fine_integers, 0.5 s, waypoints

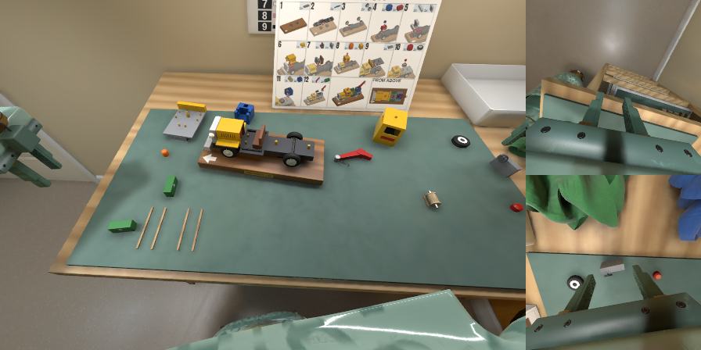R 372 -640 76, 0 1 -100, -100 -5 0, 66. L 489 375 83, 1 1 -100, 99 -12 0, 34. Base. Head -10 55. Camera 165 -12 436, 57 -10 -82, -17 -98 0
37241,-64034,7558,-22714,21643,72,6650,48932,37458,8334,-23540,-20762,-151,3401,0,0,0,-1736,9584

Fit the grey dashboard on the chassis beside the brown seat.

37386,-63929,3790,-22770,21694,-11,6650,48941,37451,8324,-23539,-20760,-149,3400,0,3,2,-1736,9584
